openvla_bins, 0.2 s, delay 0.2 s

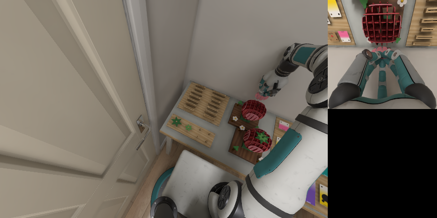R 557 -91 771, 8 52 85, -9 -85 53, 5, tips 0 -12 147, 11 -4 146, 5 7 148, -6 8 147, -9 -3 147. Base. Camera 831, 0 -50 -87

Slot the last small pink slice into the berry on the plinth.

128 131 133 128 128 128 0 128 128 128 129 129 128 128 128 128 128 128 128 128 128 128 128 128 128
